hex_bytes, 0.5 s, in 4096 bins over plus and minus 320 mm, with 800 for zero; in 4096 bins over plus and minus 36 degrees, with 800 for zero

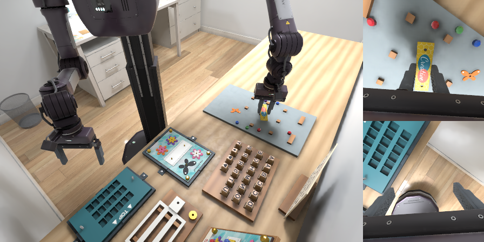R -347 535 357, -6 98 -17, -100 -6 0, 110. L 315 590 613, 0 100 0, -97 0 23, 27. Base. Camera 646, -4 72 69, 100 5 0

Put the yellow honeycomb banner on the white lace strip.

80080080080080080000081B8207B17FB7FA747CC3800800800
